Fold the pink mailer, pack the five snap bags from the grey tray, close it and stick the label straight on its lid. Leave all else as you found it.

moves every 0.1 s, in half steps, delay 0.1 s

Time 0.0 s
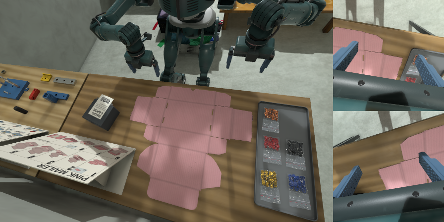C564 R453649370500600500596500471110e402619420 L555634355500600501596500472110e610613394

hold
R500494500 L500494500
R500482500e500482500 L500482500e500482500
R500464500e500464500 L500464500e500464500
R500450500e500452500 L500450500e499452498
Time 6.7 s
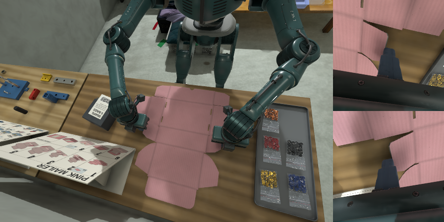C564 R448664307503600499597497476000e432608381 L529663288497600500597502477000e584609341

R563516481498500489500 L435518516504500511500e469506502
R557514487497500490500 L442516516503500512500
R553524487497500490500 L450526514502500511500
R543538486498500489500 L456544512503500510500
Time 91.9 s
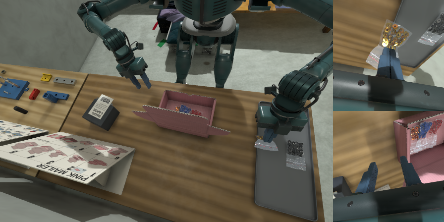C564 R454643346523593471593470478044e397604423 L559641289495595468598499482000e621597351

L431492606511508498500e486486492
L412494587509506499500
L391498567509506499500
L376498553507506500500
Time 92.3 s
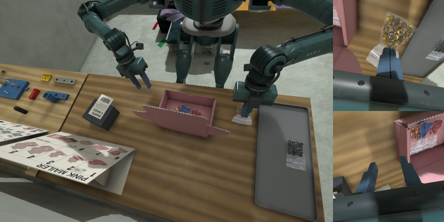C564 R454643346523593471593470478044e397604423 L544639309495596474597498477000e619595350

L368500544504504500500e390490461
L367502539504504500500
L372506535504504500500
L382512533503504501500
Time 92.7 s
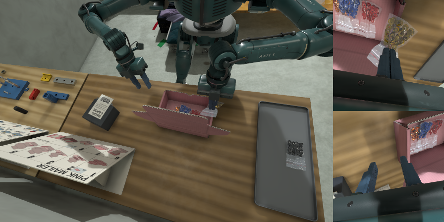C564 R454643346523593471593470478044e397605422 L517639318495597478596499474000e597594342

L408530525503504501500
L435548516
Re502500499 L465570504e468528501
L486582499
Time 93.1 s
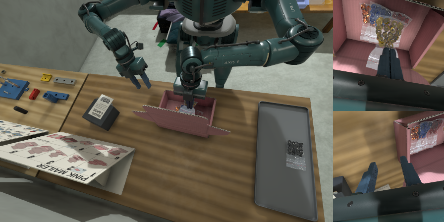C564 R454643346523593471593470478044e397604422 L499647323495598480596499472000e578597340

L498590497
L501586497500502500540
L501550497500502500540
L502502499498500501540
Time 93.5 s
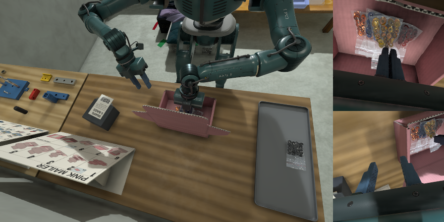C564 R454643346523593471593470478044e397605422 L498665322495598480596499472007e576605340

L508448498498500501536
R500496496502506499540 L518412494500500500500e516452495
R497480479504534495540 L536408486502500499500
R494462459507566491540 L559428479
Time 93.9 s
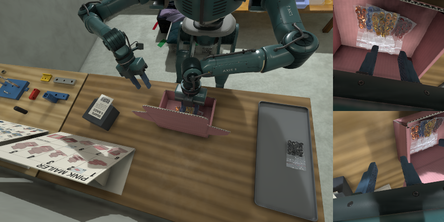C564 R454642345523593471592470474049e397604422 L501653321495598480596499471043e578601340

R495452449508584490540e518474452 L588460468504500500500
R494450448508586490540e522468447 L614486460506500499500
R493452449508586490538 L627500455508498498500
R494454450508586490500 L628504454507500496500
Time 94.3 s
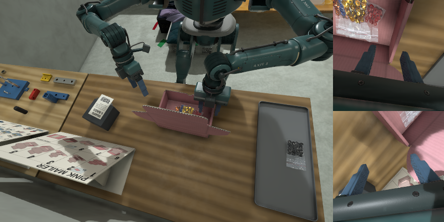C564 R452632335511594467559467426085e401600413 L520645315495598483596500471048e594596341

R494452450507588489500 L628504454507500496500
R494452450507586489500 L627508452505500497500e583500530
R494456448508580490500 L624512447505500497500e570500531
R500462437509570492500 L621518442508500498500e556502527
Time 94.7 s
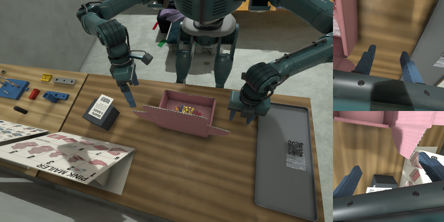C564 R451622324498595470502470405110e409594401 L547647305497599487596499471048e613598347

R510476419510546494500 L618524437510498497500
R523492405513522495500 L615526436507498496500
R551504409513508495500 L614528434507500496500
R579510425511502496500 L614532434507500496500
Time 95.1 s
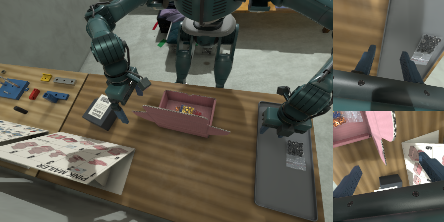C564 R456618305495598482472481406110e431587382 L575652290498600494596500472048e623600352

R588518445510498497500 L615532431509500495500
R582522463506498499500 L610530435509500495500e469506483
R552516478 L572518457e476498487
R521506492 L527506484
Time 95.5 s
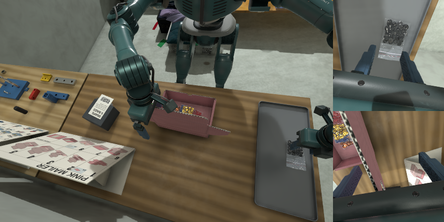C564 R472622298496599488472487405110e449585375 L595658279500600500596500472048e619601350

hold
hold
R495510503 L495536499499500498500
R491520508498500501500 L492570498
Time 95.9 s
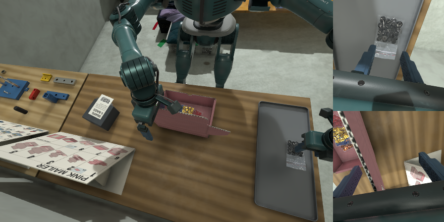C564 R472622297496599487472486405110e452585374 L596659278500600500596500472048e618601350

R493518516494500501500 L493574500
R503510524490500503500 L497552499500500500460
R507514531487500505500 L500532500500500500460
R507520535484500505500 L499520498500500500460
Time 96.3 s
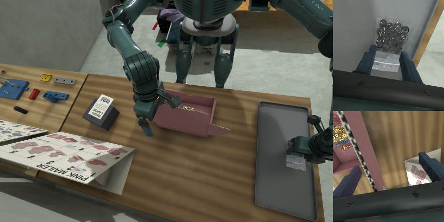C564 R473623302494598480472479406110e441588377 L595673278501600500596499472036e616607349

R507530540482500506500 L499510498500500500490
R506542538479500508500 L499506498500500500490
R505556532479500508500 L499504498500500500490
R503562524479500508500 L499504498500500500491
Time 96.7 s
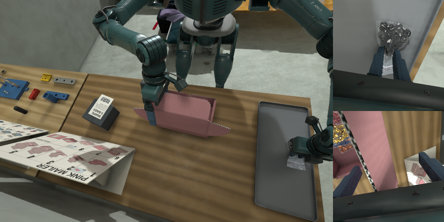C564 R475627309490594467473465410110e432591381 L595673278500600500596500472013e615608349

R502556515479500508500 L502504499500500500495
R501552509479500508500
R498536504486500504500
hold
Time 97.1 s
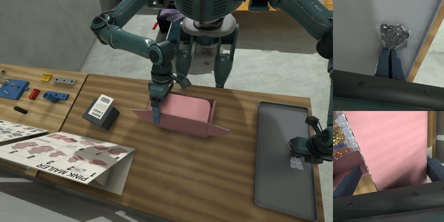C564 R476636312486587453475451417110e425597385 L595673277500600500596500472003e616608349

hold
hold
hold
R494478485519500496500 L500486500
R486444476533500489500 L498460501
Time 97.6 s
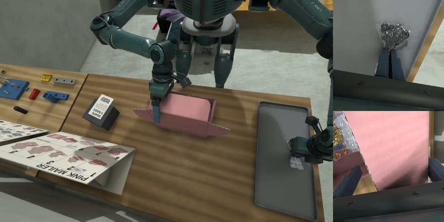C564 R476636313486586451475449417110e424597386 L595673277500600500596500472003e616608349

R461428477538500486500 L499418505
R434442491538498486500 L495386515e525452511
R412466501530498487500 L478386525498500501500e529448513
R406488510521498488460 L457408537497500502500
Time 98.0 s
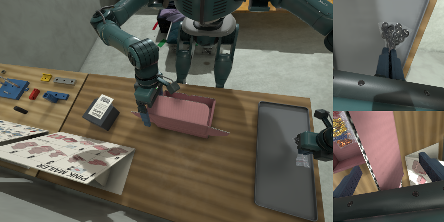C564 R465624309494597478472477407110e429589383 L594655280500600499596499472002e621599351

R419512513517500478460 L434440553495500503500
R446524511517500462460 L411458565493500504500
R479540508517498446460 L394476572490500503500
R502544503515498440461 L386482575490500503500
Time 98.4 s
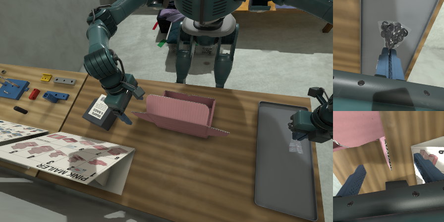C564 R451626311510599490471493405089e425592386 L582643289499600495596499472002e625596354

R508530502509500457500 L382486575491500505500e485492490
R504512500 L380488572494500506500e470492481
R502500499501500497500 L376492562493500504500e449494470
L372496555495502503500e432492464
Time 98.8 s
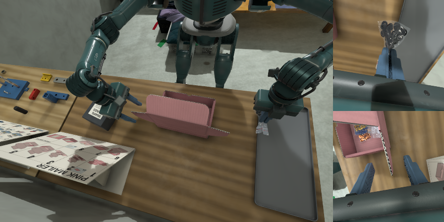C564 R452632311539592498472510405053e424598386 L558640304498599487596499472002e622595352

L368498548495502503500
L367498542
L365500539497500502500
L366502538497500502500
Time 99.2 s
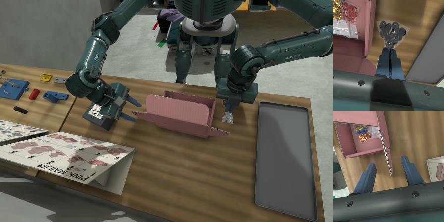C564 R452632311539592498472510405050e425598386 L531639314496599483596499471002e605594344

L371504537497500502500e386494484
L381510534497500502500e391494493
L403526525497500502500e411506499
L430546516497500502500
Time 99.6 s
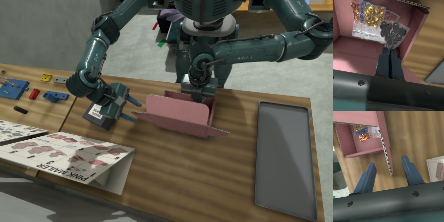C564 R452632311539592498472510405050e425598386 L504640322496598481596499472002e581593340

L462566506
L484580500
L498588497
L501584497500502500540
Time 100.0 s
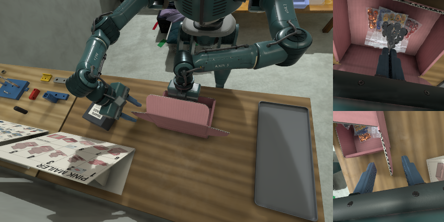C564 R452632311539592498472510405050e425598385 L494653324496598480596499472002e572599340

L501548497500502500540
L502502499498502501540e504496500
L509446499499500503500e514468496
L521410499501504502525e525452495
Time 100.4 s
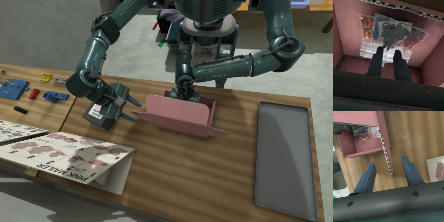C564 R452632311539592498472510405050e425598386 L494663323495598480596499471025e572604341

L543404493501518502500e555454495
L566418486500534504500e591466500
L595440476499554510500e628484508
L616458468500570512500
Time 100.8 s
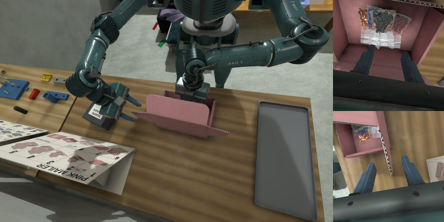C564 R452632311539592498472510405050e425598386 L503645322490598480591501459050e583596340

L625466463499576514500
L622470462498578513500
L606470451498582513500
L582472438498584513500
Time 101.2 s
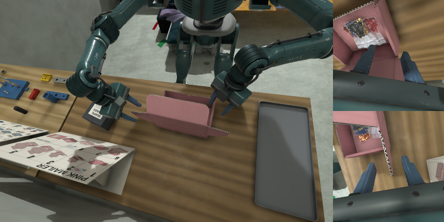C564 R452632311539592498472510405050e425597386 L528637315472595490558508419050e613597347

L543480423498578513500
L512484414497570511500
L490488417498564508500
L470490430497558507500
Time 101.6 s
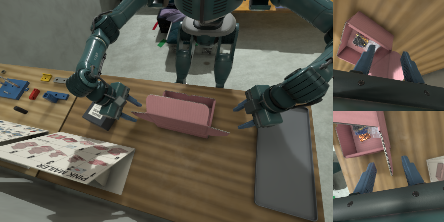C564 R452632311539592498472510405050e424597386 L539632300461592509505511401050e613598347

L447494450496546505500
L424496482497524502500
L422498507497508499500
R501500502 L451500511
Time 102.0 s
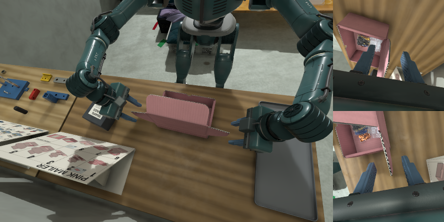C564 R452632311539592498472510405050e425597386 L529630290460589521472510404050e591596341

L481500504
hold
hold
R502508496500500500460 L485506509500502500460
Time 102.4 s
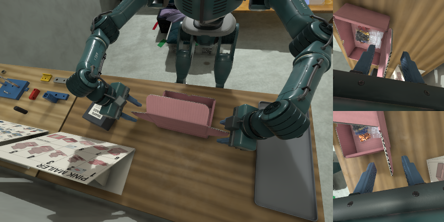C564 R452632311539592498472510405050e424597386 L523630291461590520472509405050e587596340

R504514495500502500460 L473512516500502500460
R505512497500502500460 L476512514500502500460
R502504499500500500461 L491504505500500500461
hold
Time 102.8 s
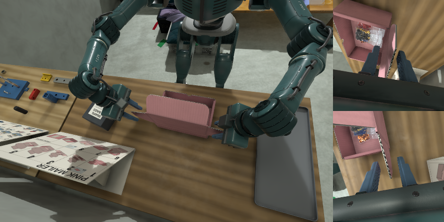C564 R453634311539592498471510405030e425598386 L519632293461590521471509405030e586597340

R501498502500504500500 L500500500500496500500
R503498505501520502500 L501500506500482500500
R504500511500538504500 L501500513499462498500
R510500517503560505500 L500498519498440497500
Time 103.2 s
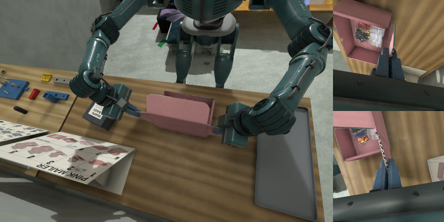C564 R453634311538592496466510407002e423599387 L519632294461590519476510403002e588598340

R513500522504574507500 L497498523497426495500
R518500522502582508500 L495498526493420497500e558488512
R522502522502586508500 L492498530492416498500e546482510
R526502520500588507500 L488498530490414499500
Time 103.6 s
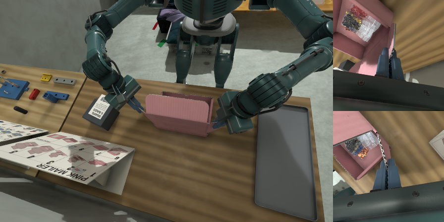C564 R455633315527594478425506434002e414600395 L519632298461592497526507404002e601598343

R527504519500588507500 L484498528488416500500
R530506515494586506500 L482500529485418502500
R531510517489582504500 L482504529480420505500
R529512518483572503500 L484506528476428510500
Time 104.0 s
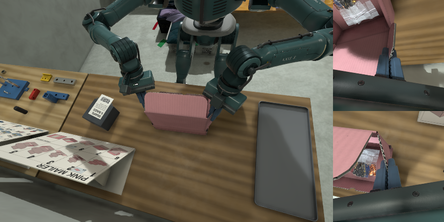C564 R461633318504593462400500491002e413599396 L517632305473591469577501436002e603595343

R526514517479562503500 L486510527473438514500
R521516520474542504500 L492514526470458516500
R519520524470524508500 L499520526464474514500
R514524527466508513500 L504524526462488514500
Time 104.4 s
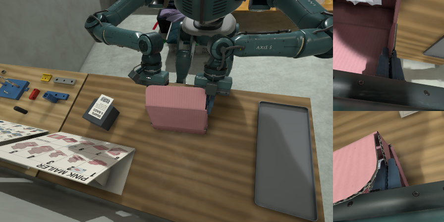C564 R466636323481582446407504537002e414602395 L515634311484579440597502476002e599597342

R511528526465502516500e499514505 L505528525462494511500e504524502
R510530524466500518500e500530507 L507532524461496509500e500526500
R511532522468500517500e504538502 L506536522464496510500e492534502
R510536517473500516500e508532498 L507544519470498508500e492540502
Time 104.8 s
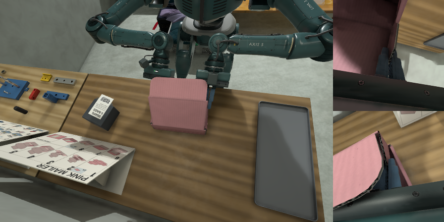C564 R468639327475565428408508539003e412605398 L515636316480558421597505478004e600601343

R512532509477500516500e512502486 L505544513479500508500
R515526505488498512500e522432463 L502538508491500505500
R505524501494500510500e527398456 L502534508495500503521
R500518500501500509500e522430471 L502526511
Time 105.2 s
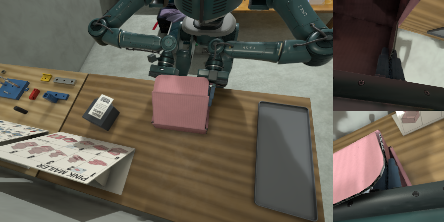C564 R470643331472545416408511537003e413604396 L517640319478537410598506479003e599607343

Re513472487 L503512521
L510484541505502497500
L529474541507510491500
L556472504513526476500
